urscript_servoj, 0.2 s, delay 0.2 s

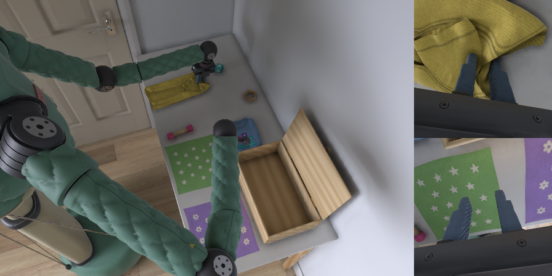R joints 49 67 -74 118 -115 77 -109, 601 -378 952, 0 0 -100, -35 -94 0, 33. L joints 34 1 -20 61 12 -106 92, 847 105 798, -22 6 -97, 94 -25 -22, 18. Torso joints 891. Base. Camera 181 -830 2155, 31 41 -86, 79 -61 -1
servoj([0.8475, 1.1734, -1.2856, 2.0524, -2.0041, 1.3516, -1.8965]) # right
rq_move(178) # right
servoj([0.5971, 0.0147, -0.3525, 1.0698, 0.2160, -1.8495, 1.6133]) # left
rq_move(212) # left
set_torso([0.891])
set_base([0.000, 0.000, 0.0000])

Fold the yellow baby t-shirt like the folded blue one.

servoj([0.8476, 1.1741, -1.2854, 2.0536, -2.0040, 1.3518, -1.8960]) # right
servoj([0.5896, 0.0163, -0.3533, 1.0797, 0.2150, -1.8705, 1.6152]) # left
rq_move(240) # left
